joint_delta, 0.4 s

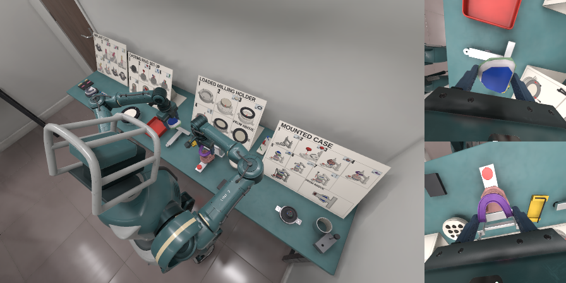R joints 96 2 -94 93 -84 86 -101, 382 77 109, 0 0 -100, -18 98 0, 73. L joints 110 78 -105 123 96 -91 -34, 360 332 133, 1 0 -100, 98 19 1, 71. Torso joints 380. Base. Camera 122 -375 947, 31 46 -83, 72 -69 -11

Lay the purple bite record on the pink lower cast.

R491501492501491492494487 L501500501500501499500486
